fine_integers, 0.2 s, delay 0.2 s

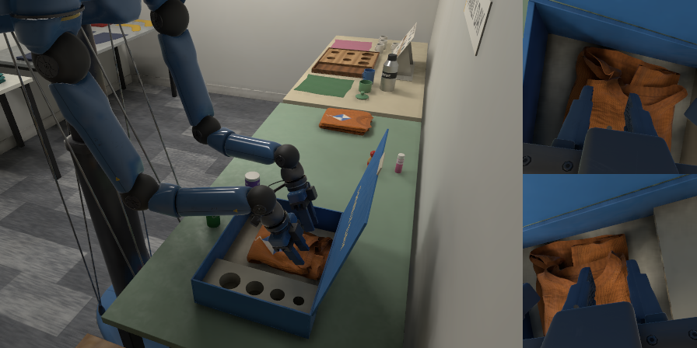R 601 -72 88, 44 20 -87, 0 -97 -23, 37. L 593 63 86, 44 -20 -88, 0 -97 22, 38. Base. Camera 791 -850 881, -31 78 -55, 93 36 -1
60065,-7248,8847,-28431,812,-6622,3743,59327,6322,8634,28457,748,6569,3762,0,0,0

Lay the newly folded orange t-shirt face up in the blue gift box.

60287,-7170,7895,-28432,809,-6622,3743,59497,6183,7720,28458,744,6568,3761,-4,2,-1
